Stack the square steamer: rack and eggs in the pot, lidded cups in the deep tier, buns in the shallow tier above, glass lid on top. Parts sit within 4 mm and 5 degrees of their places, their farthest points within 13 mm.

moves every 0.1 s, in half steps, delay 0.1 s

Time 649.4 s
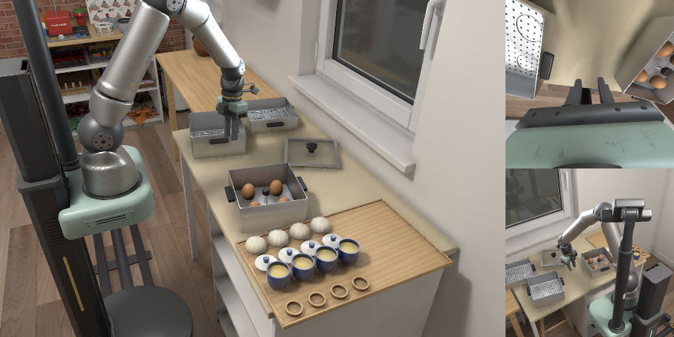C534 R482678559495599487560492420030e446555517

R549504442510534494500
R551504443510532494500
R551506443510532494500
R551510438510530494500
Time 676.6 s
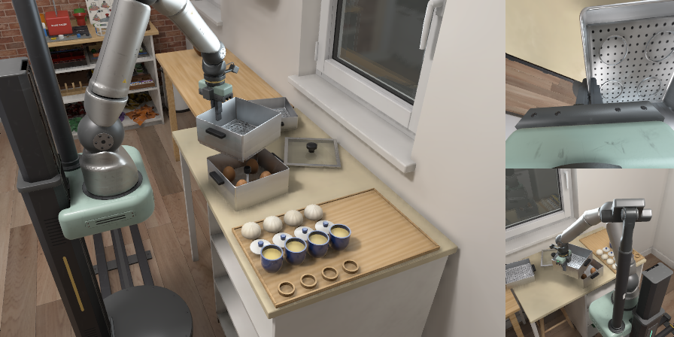C534 R470667573500600501574500433003e434549514

R543510454497534496500e511502492
R539516457499530497500e511504496
R530524466499522497500e517508502
R520526479496512498500e519510507
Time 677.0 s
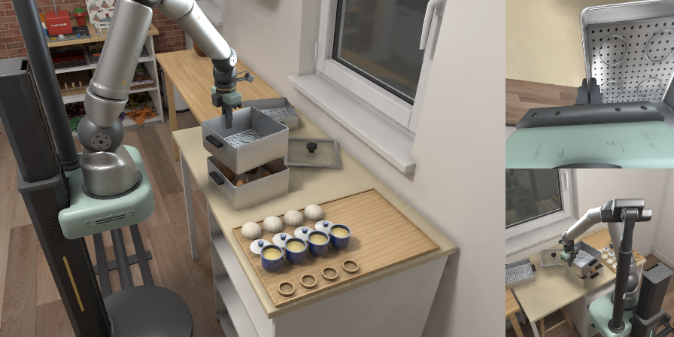C534 R479671563501600501556500417003e438550512

R510516489496506498500e512508508
Re502504505
hold
hold
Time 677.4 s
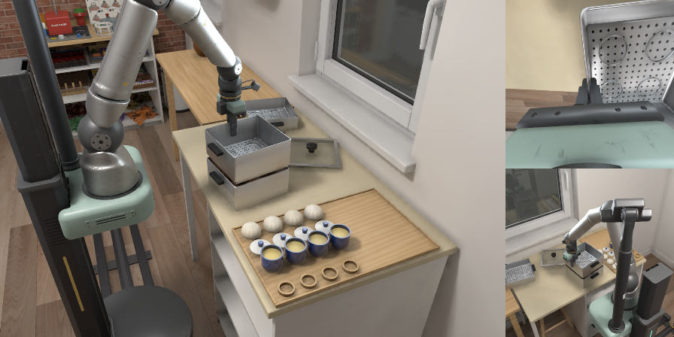C534 R481674561501600500552500415003e440551512

R500508500496500498500
R501516498
R500518500
R498512499
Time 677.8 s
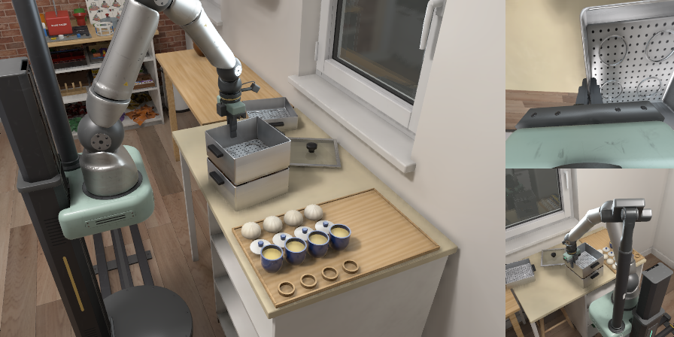C534 R481677561501600500552500415003e442552513

R499504497
hold
R501498498
R500498500496500498500
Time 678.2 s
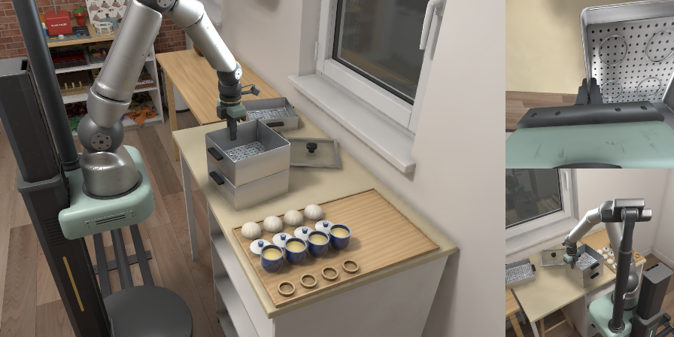C534 R481678561501600500552500415003e442552514

R500502500499500502540
R501502498499500502540
R501500498498500499540
R499498502498500499529
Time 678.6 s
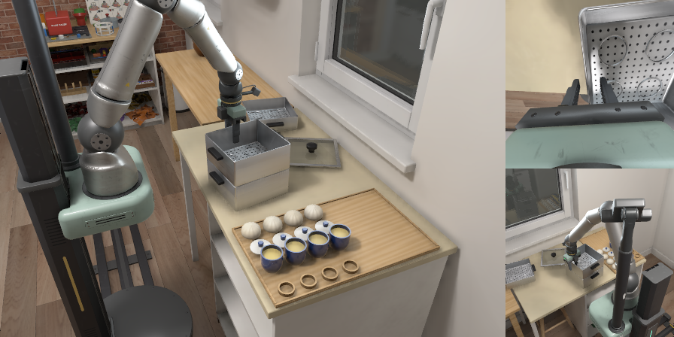C534 R481678561500600500552500414045e443553514

R500500500
hold
R498496499
R500472500
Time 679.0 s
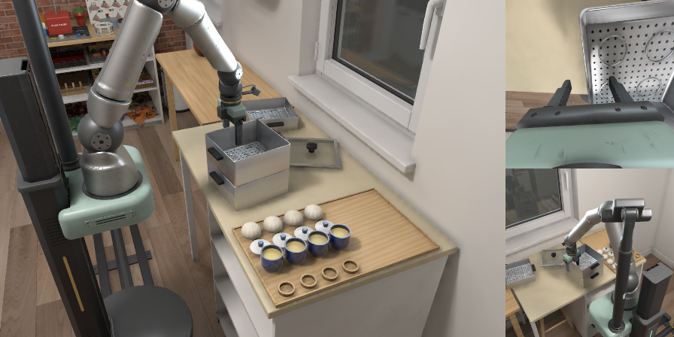C534 R481678561500600499552499414072e443553514

R503444495
R508422479501502498500
R517414462500504500500
R528430436500510500500
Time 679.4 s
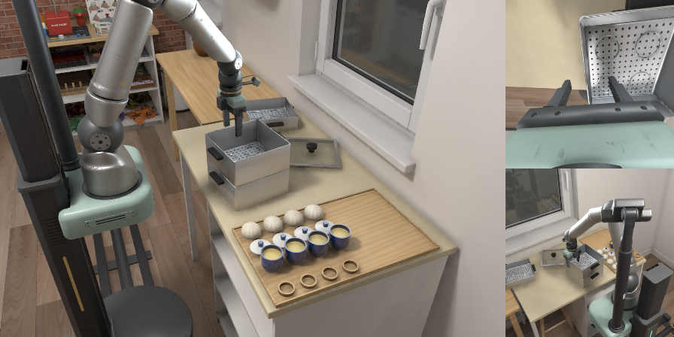C534 R483665558501600499551499414072e432547508

R535452417502516501500
R538474405500520500500
R541490400500522500500
R543502401499522502500
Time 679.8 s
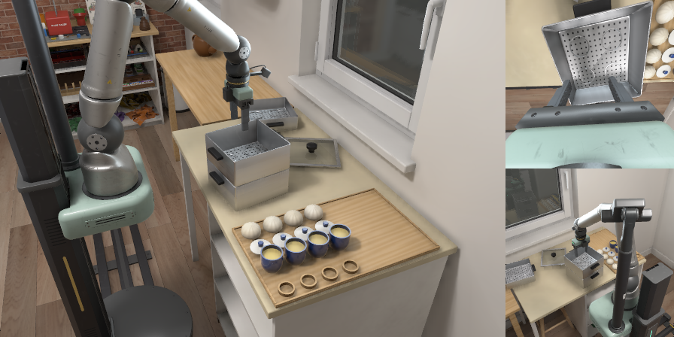C534 R490655539501600500539500408072e426544501

R543510401499520502500
R542516402500520500500
R540520402498522499500
R540522402498522499500
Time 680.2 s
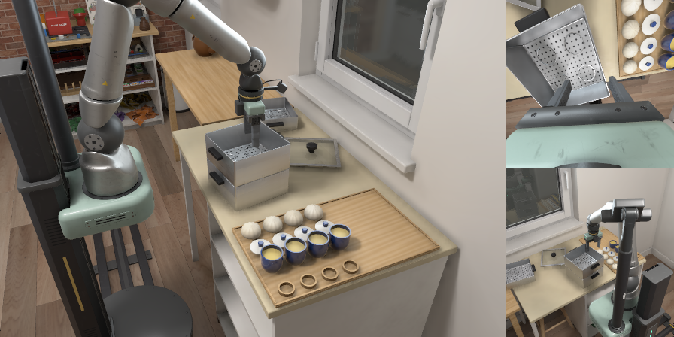C534 R500658517500600500524500403072e431546496

R541524404500522500500
R541524404500522500500
R542526402498520499500
R539528403498520499500
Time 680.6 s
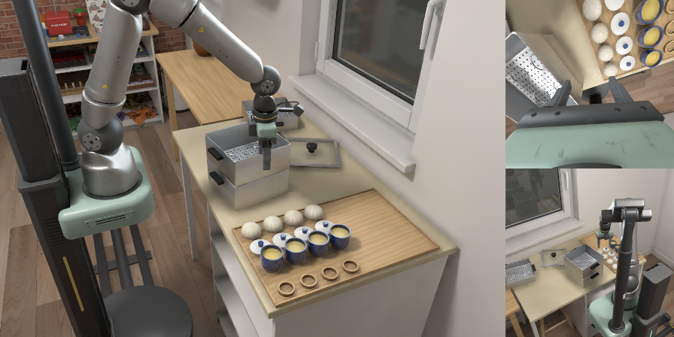C534 R509663496499600500507500400072e439549490

R538530405500522500500
R540536406500522500500
R539542408498520499500
R537548413499520497500
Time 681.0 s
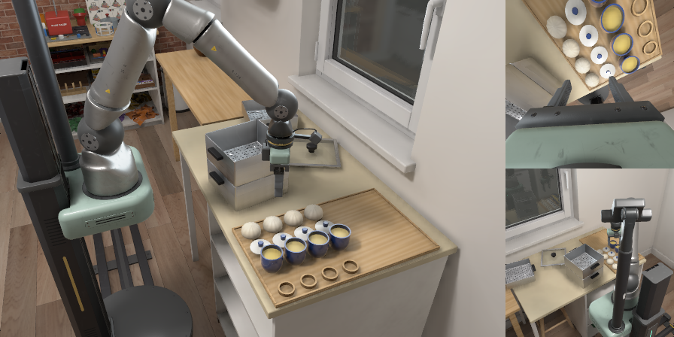C534 R518671474499600500491500400072e450556483

R534556419501520498500
R529566429500518500500
R523572445498514499500
R514564467498508499500
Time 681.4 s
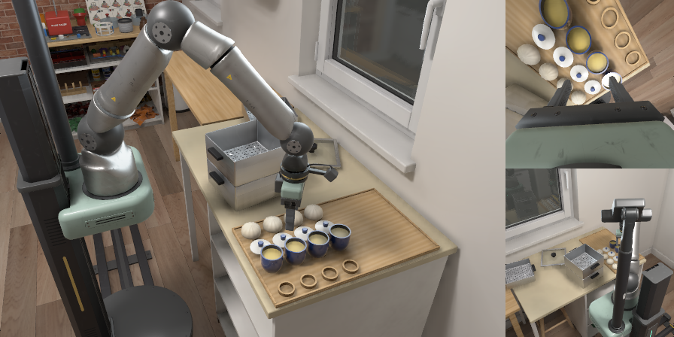C534 R525684458500600500477500403072e462567474

R507550486500504500500
R502528496
hold
hold
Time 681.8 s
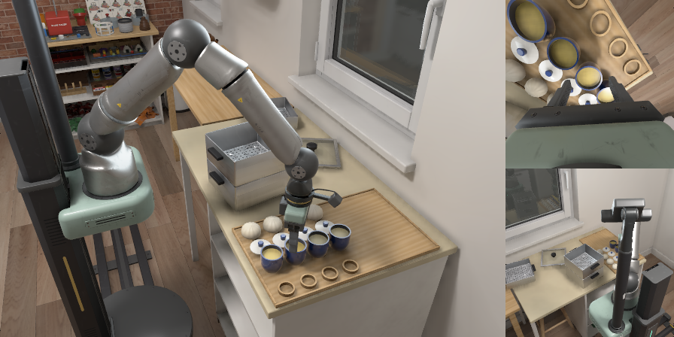C534 R527693454499600500474500404072e465571473

hold
R501526503
R500552504
R500556504
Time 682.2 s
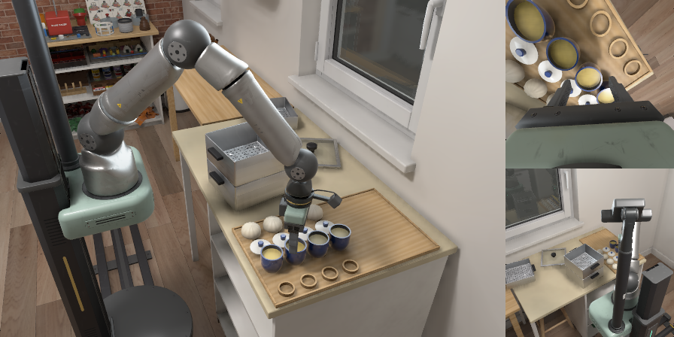C534 R527697455500600500474500403072e468574472

R499542502
R499524502
hold
hold
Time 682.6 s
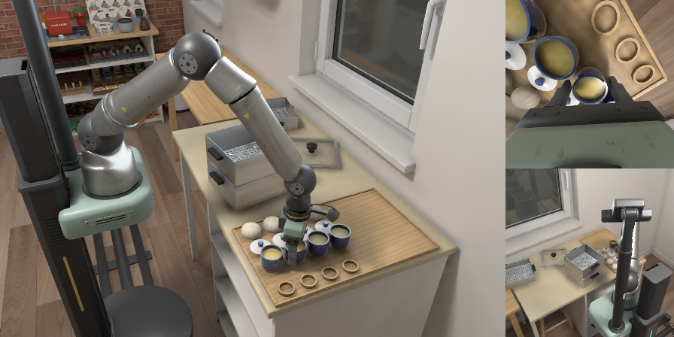C534 R527705455500600500474500403072e471577472

hold
R500500500501500498480
hold
R500500500500500500500
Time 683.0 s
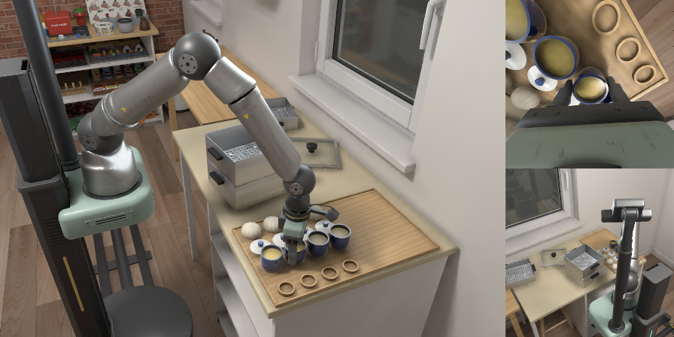C534 R527705455500600500474501403057e470577471

R500500500
R500496500e496498496
R500478500e488488496
R500456500e479474505
